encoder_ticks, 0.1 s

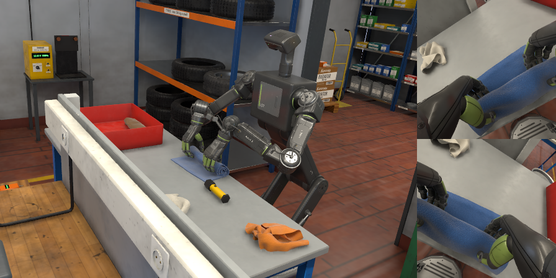R joints 43 25 -45 108 41 -99 58, 452 -79 891, -31 18 -93, 95 0 -32, 39, tips 15 20 124, 21 74 125, 4 74 125, -13 74 122, -28 76 109. L joints 45 26 -48 108 42 -98 60, 450 70 893, -32 -18 -93, -95 1 32, 37, tips 15 -21 125, 21 -73 125, 4 -73 126, -13 -73 122, -28 -75 109. Torso joints 431. Base. Camera 1439 1481 1670, -52 -78 -36, -84 53 8
2532,2333,1537,3278,2509,919,2702,39,15,20,124,21,74,125,4,74,125,-13,74,122,-28,76,109,2558,2339,1502,3277,2529,933,2727,37,15,-21,125,21,-73,125,4,-73,126,-13,-73,122,-28,-75,109,431,0,0,2048

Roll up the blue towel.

2534,2334,1532,3282,2489,932,2701,45,15,15,124,21,78,125,4,78,125,-13,79,122,-28,81,109,2559,2339,1497,3280,2511,945,2725,45,15,-17,125,21,-77,125,4,-77,126,-13,-77,122,-28,-79,109,431,0,0,2048
